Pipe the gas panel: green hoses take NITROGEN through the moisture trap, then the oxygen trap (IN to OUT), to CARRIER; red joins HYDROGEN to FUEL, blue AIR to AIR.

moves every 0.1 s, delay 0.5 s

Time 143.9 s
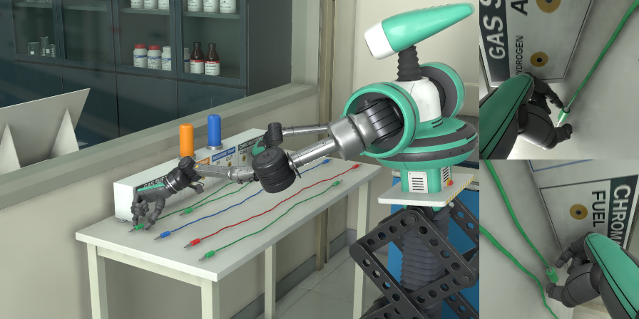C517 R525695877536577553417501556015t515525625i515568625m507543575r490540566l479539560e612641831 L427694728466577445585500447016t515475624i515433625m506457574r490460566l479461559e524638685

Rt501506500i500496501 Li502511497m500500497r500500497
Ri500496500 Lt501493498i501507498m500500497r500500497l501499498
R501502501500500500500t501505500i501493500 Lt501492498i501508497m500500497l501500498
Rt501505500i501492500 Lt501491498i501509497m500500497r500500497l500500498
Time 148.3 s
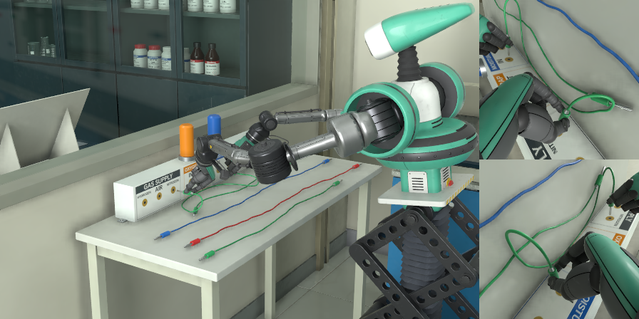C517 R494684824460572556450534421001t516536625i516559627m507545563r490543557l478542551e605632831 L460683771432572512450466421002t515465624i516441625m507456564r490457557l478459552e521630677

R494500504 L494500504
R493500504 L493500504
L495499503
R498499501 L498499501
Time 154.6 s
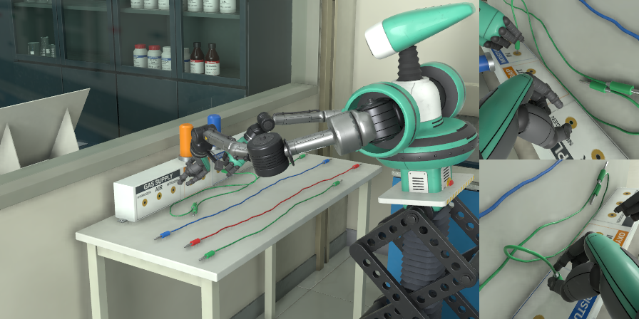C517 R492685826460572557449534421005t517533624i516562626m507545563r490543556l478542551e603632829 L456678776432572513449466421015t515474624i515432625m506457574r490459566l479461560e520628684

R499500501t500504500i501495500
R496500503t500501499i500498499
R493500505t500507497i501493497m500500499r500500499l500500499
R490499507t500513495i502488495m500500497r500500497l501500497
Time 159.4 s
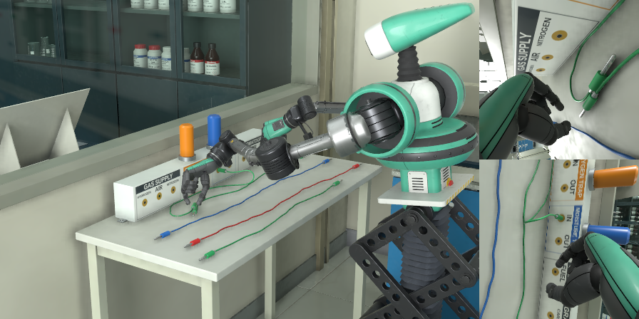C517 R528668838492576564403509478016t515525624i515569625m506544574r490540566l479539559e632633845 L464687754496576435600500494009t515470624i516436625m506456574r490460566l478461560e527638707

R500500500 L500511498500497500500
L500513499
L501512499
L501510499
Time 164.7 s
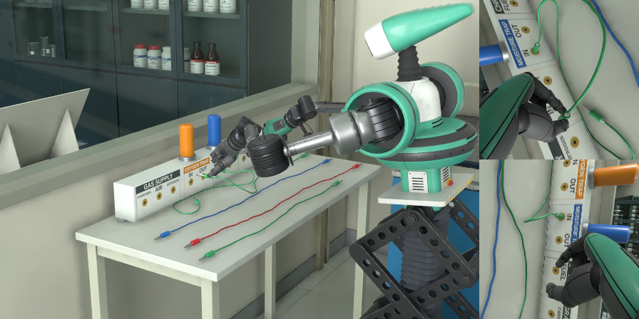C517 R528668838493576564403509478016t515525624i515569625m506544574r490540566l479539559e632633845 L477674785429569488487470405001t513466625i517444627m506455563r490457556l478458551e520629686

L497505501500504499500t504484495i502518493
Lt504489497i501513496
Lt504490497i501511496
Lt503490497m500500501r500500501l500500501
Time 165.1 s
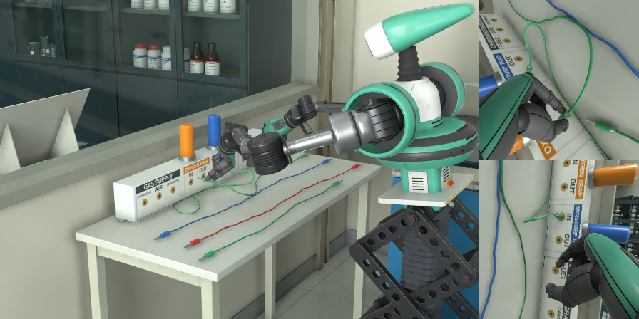C517 R528668838493576564403509478016t515525624i515569625m506544574r490540566l479539559e632633845 L474681790431571509454466418001t513465625i517444627m506455563r490457556l478458551e520629689

Lt501490497
hold
L501499500
hold
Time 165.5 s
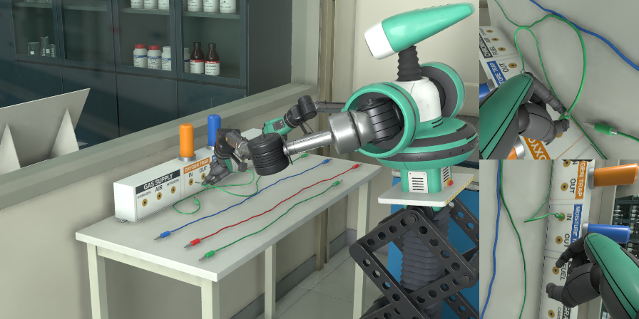C517 R528667838493576564403509478016t515525624i515569625m506544574r490540566l479539559e632633845 L473683791432572513449466421001t515466625i516443627m506455563r490457556l478458551e521629690

hold
hold
L497501501500499501500
L494502503t500489497
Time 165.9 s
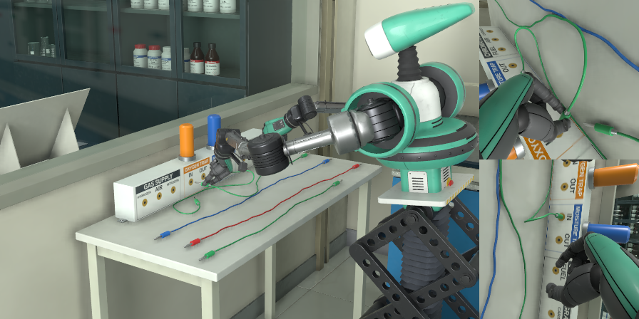C517 R528668838493576564403509478016t515525624i515569625m506544574r490540566l479539559e632633845 L473683791432572513449466421002t515466625i516443627m506455564r490457557l478458552e521629690

L493502505
L494500505
L494500504
L494499504
L496499503
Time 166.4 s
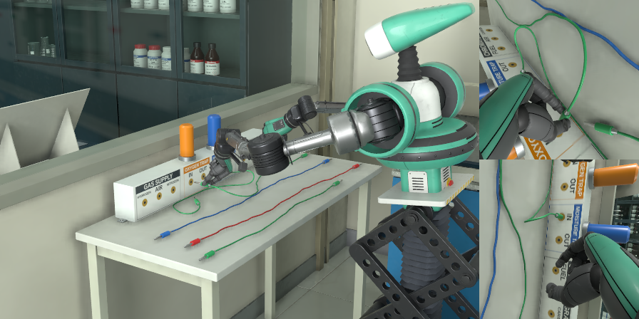C517 R528667838493576564403509478016t515525624i515569625m506544574r490540566l479539559e632633845 L472684791431572512450466420002t515466625i516443627m506455564r490457557l478458552e521629691

L498499501t500490497
hold
hold
L500500501t499488497i502513496
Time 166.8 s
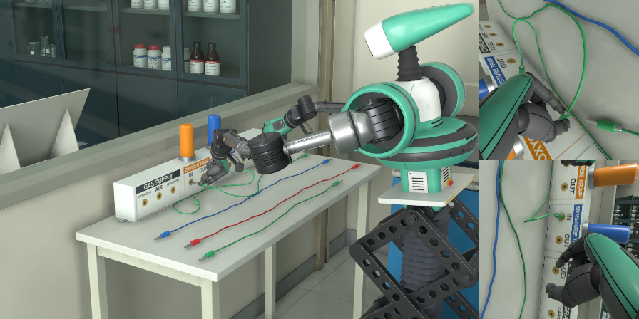C517 R528668838493576564403509478016t515525624i515569625m506544574r490540566l479539559e632633845 L469684793431572512450466420002t514466625i516443627m506455564r490457557l478458552e521629694

L499500502t500484495i503517494
L496499503
L494499504t500484495i503518494m500500499r500500499
L493500505
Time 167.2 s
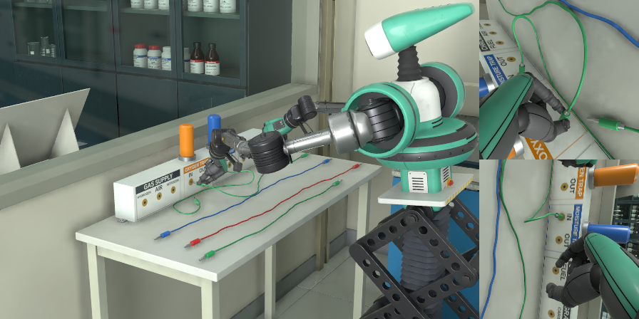C517 R528668838493576564403509478016t515525624i515569625m506544574r490540566l479539559e632633845 L469684793431572512450466420002t514466625i516444627m506455564r490457557l478458552e521629695

L492499505t500481494i502521492
L493499504t500478492i502523490l500500499
Lt502475491i502525489
Lt503473489i504528487
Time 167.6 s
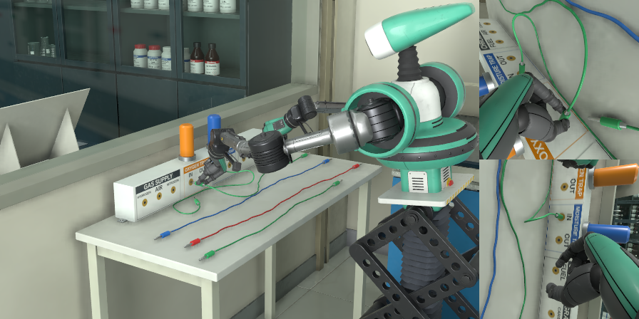C517 R528667837493576564403509478016t515525624i515569625m506544574r490540566l479539559e632633845 L467684794431572512450466420001t514466625i517444627m506455564r490457557l478458552e521629696

Lt503470487i505530485
Lt503476491i504524489
L500500499t501492498i502508498
L503500497t500501500i499499500
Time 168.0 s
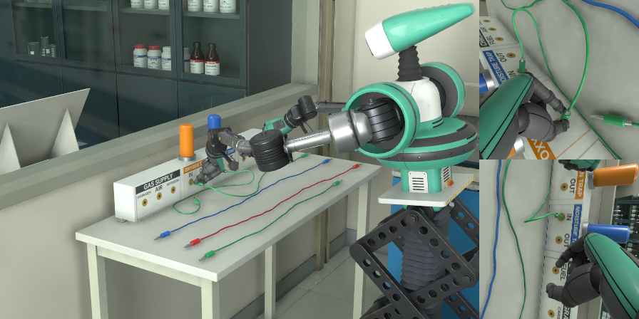C517 R528667837493576564403509478016t515525624i515569625m506544574r490540566l479539559e632633845 L466684796432572512450466420001t513466625i517444627m506455563r490457556l478458551e522629699

L508502492t500502500i499499500
L512503488t501502500i500499500e496498483
L509502489t501501500i500497500e497498487
Lt501504500i499492499m500500502r500501502l500501501
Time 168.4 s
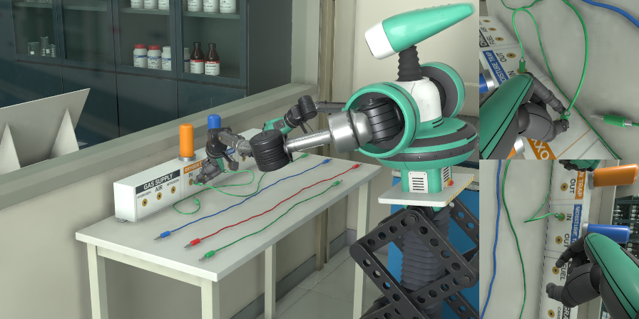C517 R528667837493576564403509478016t515525624i515569625m506544574r490540566l479539559e632633845 L466684795431572512450466420001t513466625i517444627m506455563r490457556l478458551e522629699

L501499500500501499500t501502500i498488500m500501506l501503503
Lt502499500i499493498r500502506l500501504
L500500500i500499499m500500503r500501504l501501503
Lt501494499i500507499m500500506r500501507l501500506
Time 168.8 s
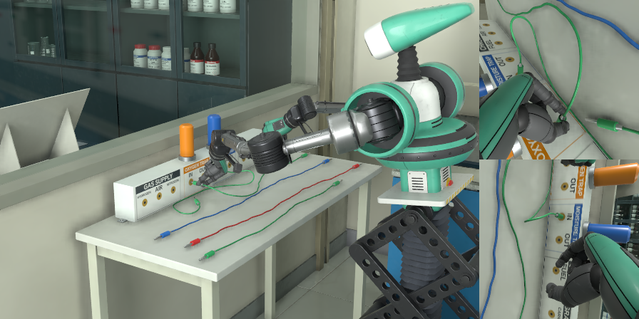C517 R528668838493576564403509478016t515525624i515569625m506544574r490540566l479539559e632633845 L469685792431571512450466420003t513469625i517445627m506455563r490457556l478458551e521629693

L499500500t501492499i500505500
L498500501i500505500
Li500505500
L498499501t500497500i501505500r500500501
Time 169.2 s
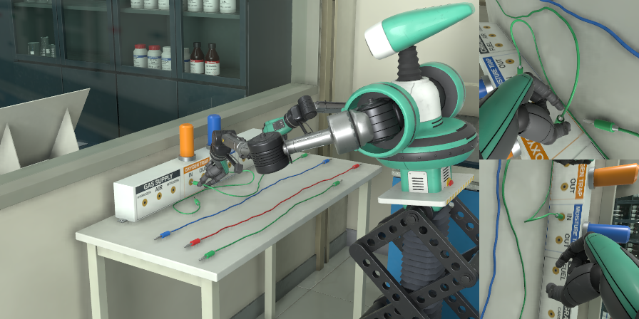C517 R528668838493576564403509478016t515525624i515569625m506544574r490540566l479539559e632633845 L469685792432572513449466421008t514469625i515436625m506456569r490459561l478460554e521629693

L496499503t500501500i501506500
L493499505t500497499i501505498
L490499506t499491497i501509496m500500498r500500497l500500498
L487499507t500482494i503516493m500500497
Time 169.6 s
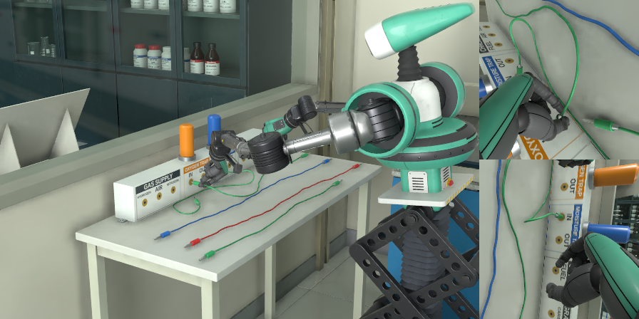C517 R528668838493576564403509478016t515525624i515569625m506544574r490540566l479539559e632633845 L469685792432572513449466421000t515462624i516442626m507456574r490460566l479461559e521629694

L486499508t499482494m500500497l501500497
L485499507i502516494m500500497r500500497
L488500506500500501500m500500497l501499498
L491498506m500500497r500500497l500500498
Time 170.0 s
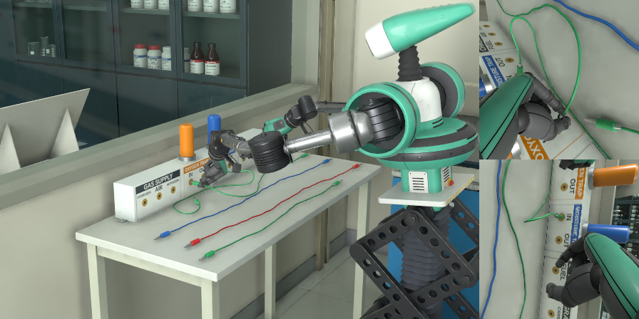C517 R528667837493576564403509478016t515525624i515569625m506544574r490540566l479539559e632633845 L468685793432573513449466421000t518463624i517445625m507456573r490460566l479461559e521629696

L492495506
Lm500500497r500500497l500500498
Lm500500497l500499498
Lm500500497r500499497l500499498
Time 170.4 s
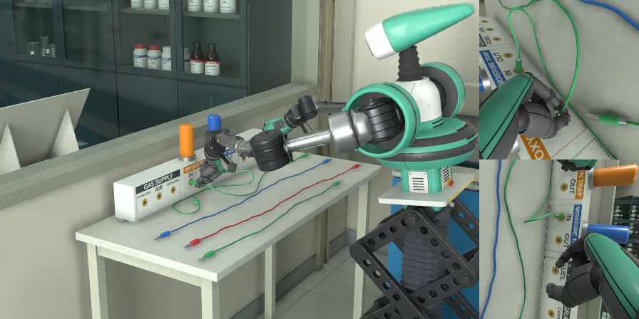C517 R528667837493576564403509478016t515525624i515569625m506544574r490540566l479539559e632633845 L464686795433573512449466421000t520456623i519450624m507456569r490460562l479461556e522629700

Lt494491496m500500498
L498494503t493497498i499508496m500500501r500500501l500500501
L500494502t492510501i498496499m500500506r500500504l501502503
L501494501t492518502i498486500r500501508l500501505
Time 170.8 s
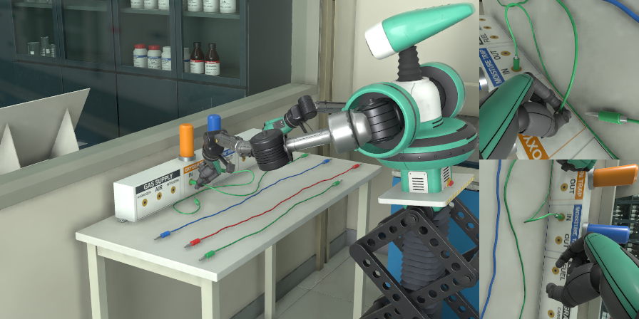C517 R528667837493576564403509478016t515525624i515569625m506544574r490540566l479539559e632633845 L463686795432573512449465421000t523455622i519448625m507456566r490460559l479460553e522629701

R501500501 L503494499t492520502i498484500m500500505
R504500508500502500500 L508495496t494516501i498486500l500501503
R509501518500506501500 L511495492t498506500i499494500m500500502l500500502
R514501532500510501500 L513486490501502499500t500501500i500499500m500500502
R519502544500514502500e518493506 L514476489501505498500t501498500i500502500m500500502l500500501
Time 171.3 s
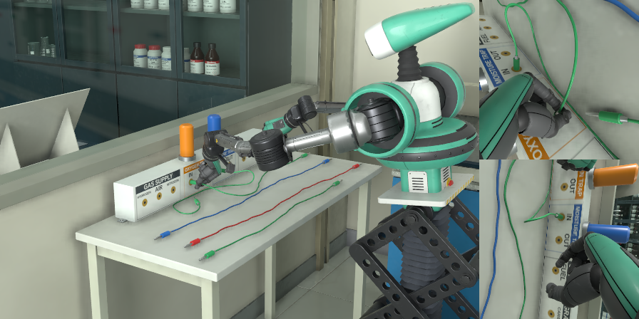C517 R528668838493576564403509479016t515525624i515569625m506544574r490540566l479539559e632633845 L464686795432572512449465421000t522459622i517445625m507456568r491459560l479461554e522629700

R523502553500516502500 L512471486503510496500m500500502
R525502557501518502500 L509474482504515494500
R525502558501518502500 L504483480504518492500
R525503558501518502500 L499491482504519491500
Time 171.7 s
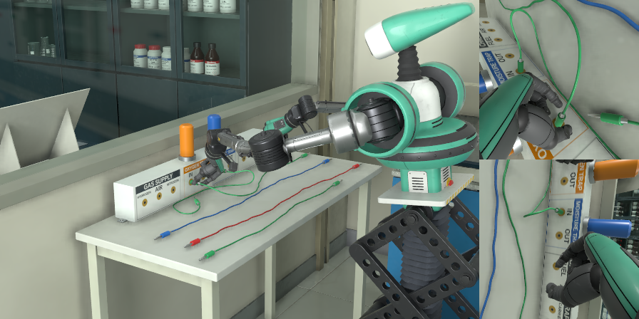C517 R530668843496576565402508484016t515525624i515569625m506544574r490540566l479539559e636633846 L467683794432572513449466421019t514477624i515430625m507456572r491460565l479461558e521628695

R526503559501518502500 L497496483505519491500
R526503559501518502500 L496498484505520491500
R526503559501518502500e503495502 L496497484505520492500
R525503557500518502500e498495502 L497498485505519492500
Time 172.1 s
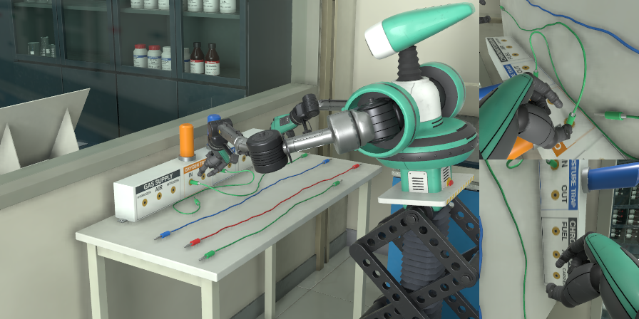C517 R540669865509576564400506508016t515525624i515569625m506544574r490540566l479539559e643630848 L472673788439575527435473429016t515475624i515431625m507457574r491460565l478461559e520627685

R523502554501517502500 L497499487505517493500
R521502547501515501500 L497498490504514494500
R516501535501511501500 L498498492503510495500
R510500523501507501500 L499499495501506497500
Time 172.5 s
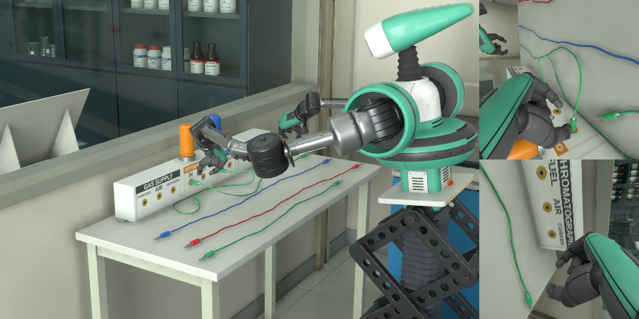C517 R550671890524576560406503533016t515525624i515569625m506544574r490540566l479539559e647629849 L472671781459578547415486449016t515475624i515431625m507457574r491460565l478461559e520628685

R504499511 L500499498501503499500
R501499503500501500500 L500499499500501500500
hold
hold
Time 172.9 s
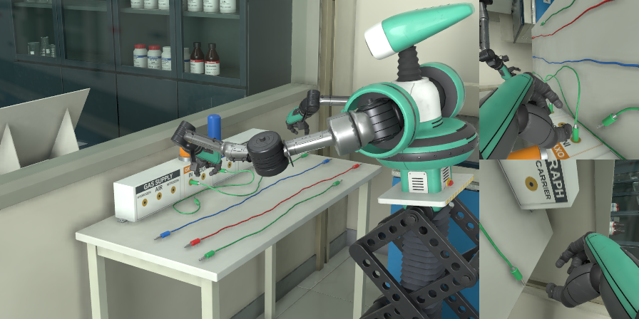C517 R560672912536577553416501554016t515525624i515569625m506544574r490540566l479539559e644628849 L472670777478577560405498469016t515475624i515431625m507457574r491460565l478461559e520628691

R500501500 L500501500
R500507500e499512499 L500507500e501513503
R500516500e498529498 L500516500500500499500e502531505
R500526499500500499500e498541497 L500526500e503545506
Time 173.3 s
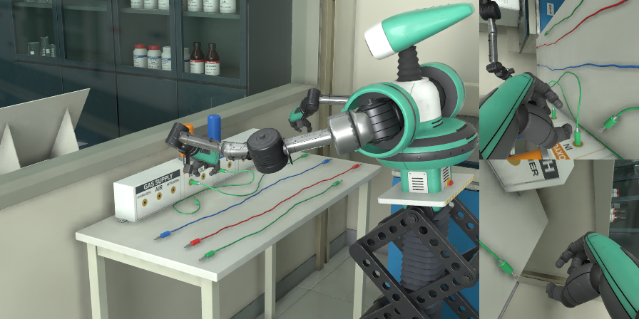C517 R562672916538577552419500558016t515525624i515569625m506544574r490540566l479539559e643628849 L472670776482576562404500473016t515475624i515431625m507457574r491460565l478461559e520627693

R499529500500500499500e498543497 L498529501e503547506
R499525500e498540498 L499525501e502543504
R501521500e499538499 L500520499e500540503
R501515500e499536499 L500514499e500538502
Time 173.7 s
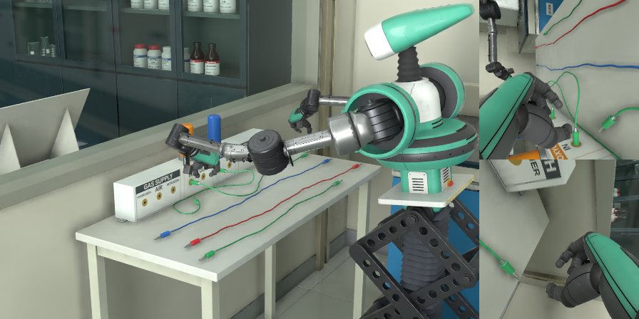C517 R562674916537577552419500558016t515525624i515569625m506544574r490540566l479539559e643630848 L472672776482577562404500473016t515475624i515431625m507457574r491460565l478461559e521629693

R501508500e498534499 L500508499e499535502
R500500500501500501500e498521498 L500500500e500520503
Re499508498
L501496500500500501500
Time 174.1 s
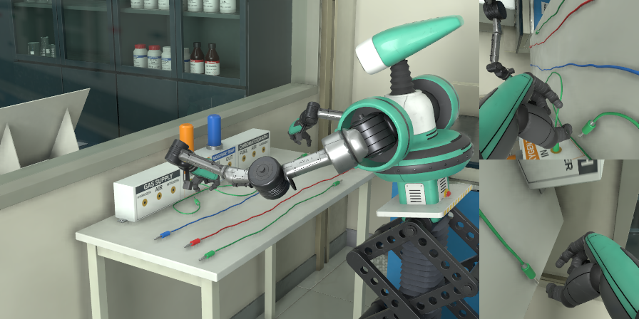C517 R561687916538577552419501558016t515525624i515569625m506544574r490540566l479539559e642651847 L471684776483577562404500473016t515475624i515431625m507457574r491460565l478461559e522652696

hold
hold
R498504496 L494505502
R498507492500501499500 L489508504501499499500
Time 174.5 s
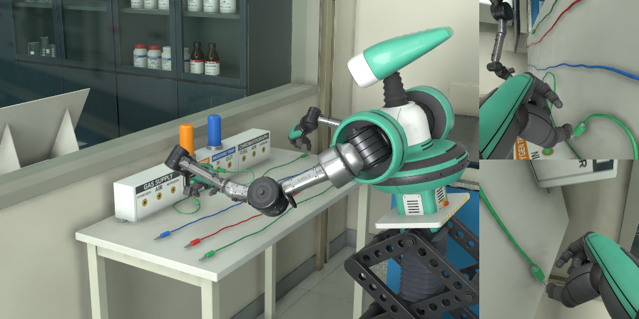C517 R561688916537577552419500558016t515525624i515569625m506544574r490540566l479539559e642660847 L471686776483577562404500473016t515475624i515431625m507457574r491460565l478461559e521661696

R498513491 L486513505
R499517493 L487518504500499500500
R500516496499501500500 L492518503
R500512499 L497514501
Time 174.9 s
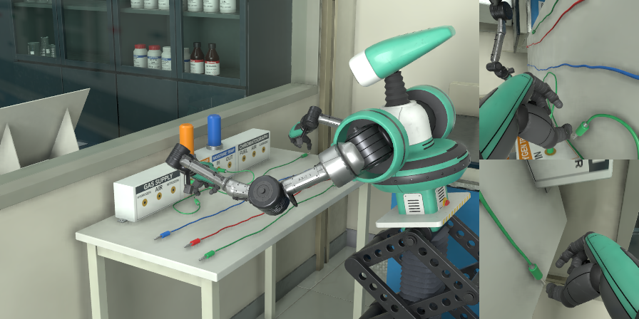C517 R561689915537577552419500558016t515525624i515569625m506544574r490540566l479539559e642660846 L471687776482577561404500473016t515475624i515431625m507457574r491460565l478461559e521660697

R500506500 L500508500
Ri500500501
Lt501496500i500503500
Rt502504499i501497500 Lt502490498i501509498m500500497r499499498l501499498
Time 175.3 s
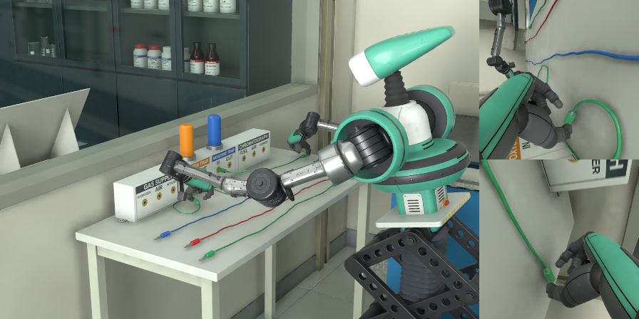C517 R561694912538576552419500559016t515525624i515569625m506544574r490540566l479539559e642662845 L466692778482577562404501472016t515475624i515431625m507457574r491460565l478461559e520657702

Rt502511498i502491498m500500497r500500497l500500498 Lt502484496i502514496r500500497
Rt502517496i502485496 Lt503485496i503515496m500500497l501499497
R500502499500499499500m500500497r500500497l501500497 L499502499m500500497r500500497
R497495495500497498500t501510497i502489497m500500497r500500497 L500498499499499500500m500500497r500500497l500500498
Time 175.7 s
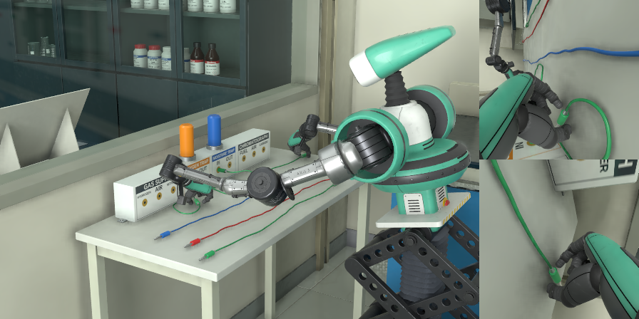C517 R561695912538577551420500560015t514526624i515569625m506543574r490540566l479539559e641663845 L466694778482576562404500471016t514475624i515432625m507457574r491460565l478461559e521656703

R493485491500493498500m500500497r500500497l501501498 L500493498499498501500t501493498i501509498m500500497l500500498
R487469483500488497500t501506498i501493498m500500497r500500497l500500498 L501484498499497501500t501492498m500500497r500500497l500500498
R482460475500483496500t500502500i500498500m500500497r500500497l500500498 L502476497499496502500t500496499i500505499m500500497l500499498
R475463464501478495500t500501500m500500497l500500498 L503470496499494503500t500499500i500501500m500500497r500499497l500499498
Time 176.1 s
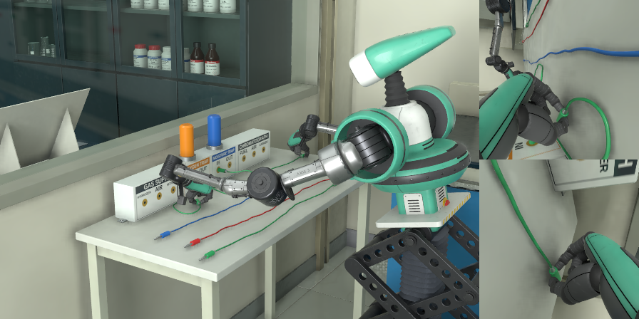C517 R561696912538576552419500559000t515537622i516561624m506543571r490540563l479539557e641663845 L466694778482576562404500472001t515464622i516440623m507457570r491460562l479460556e521657703

R470473455501474494500t500503499i500496499m500500497r500501497l500501498 L502467495498491503500m500499498
R466484449500472493500t501505498i501494498l500501498 L501472493497488504500t500497500i500502500r499499499l500499499
R464491447500472493500t501507498i501493498m500501498l500501498 L501479492496485506500r499498499
R464496446500472494500t501508497i501492497r500501499 L501487492495484506500i500503499
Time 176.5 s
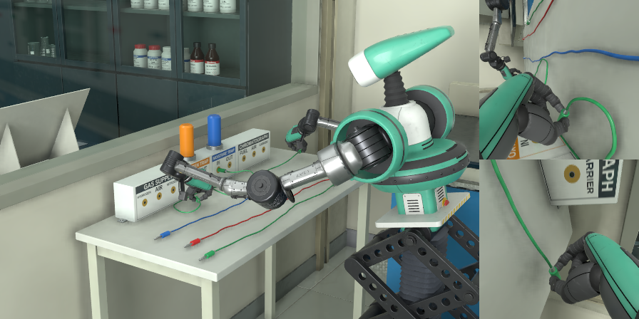C517 R557687907534575557413503549000t516537622i516560624m507544568r490540560l479540555e642662846 L466690777479577560405499469001t515465623i516441624m507456567r491460559l479460554e521658701

R464497446500472494500t501510497i501491497l500501499e484499499 L501491493496484506500t500496499i501505499r500499500
R464497446500472494500m500501499r499501499 L501494493496484506500
R464497446501472493500t501510497i502490497r499501499 L501497492496484507500
R464498446501472493500r499502499 L500498493496485507500t500495499
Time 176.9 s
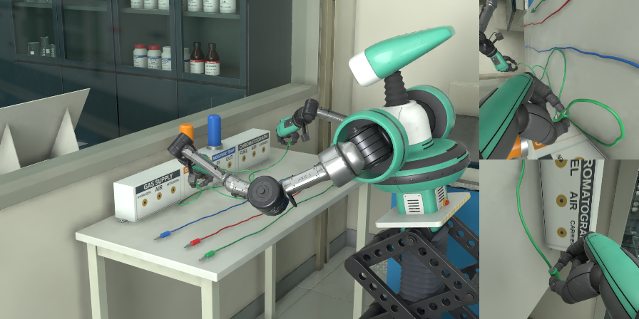C517 R542677886515571568401512509001t516536623i516560624m507544564r490541557l479541552e639659847 L466678774464578551412490453002t515465623i516440625m507456564r490459557l478459552e521661692

R465498447500472494500t501510497 L499501495496485506500
R466499450500472494500i501489497 L496507498496486505500
R467502455500473494500 L493513501496487505500i500505499
R469511469500475494500 L491517504497491504500
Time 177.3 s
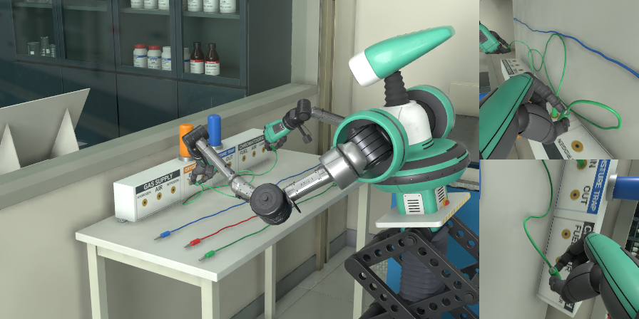C517 R527676863493570571407522470001t516537623i516560624m507545563r490542556l478542551e631659845 L466675771446577535427479435002t515465623i516441625m507456564r490458557l478459552e523664685

R474520484500478495500t501512496i502488496 L492518506498495503500t500494498i501506498
R482522497500484497500 L493515506499497502500t500495499
R489518504500489498500 L496510504
R495510504 L499504502500499500500t501494499
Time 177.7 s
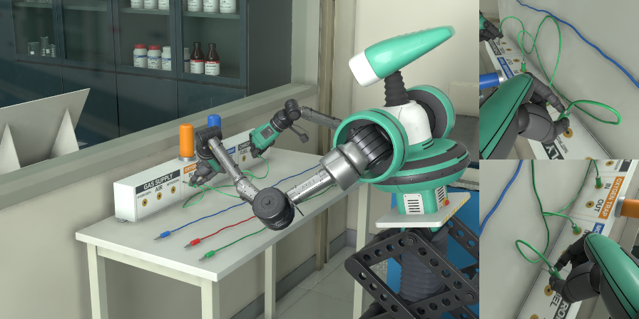C517 R512676841472571565429530437001t516537623i516560625m507545563r489543556l478542551e618658842 L464678769435574518444469423001t515465624i516441625m507456564r490458557l478459552e524665683

R499503502t501509497i501490496
Rt501505499i500494498
Rt501503500i500496499
Rm500499501r500500501
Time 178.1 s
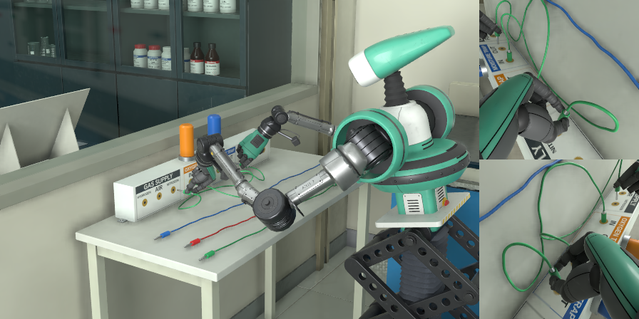C517 R503684838461572557448535422000t515537623i516560625m507545562r489543556l478542551e612658839 L460684771432572513449466421001t514465624i516441625m507456564r490458557l478459552e525666685

R500501503499499500500t501505499l500500501 L498499501500497501500
R499501507499498500500i501495499 L497498503500494501500
R497500507 L496498504500495500500
R495499505 L495499504
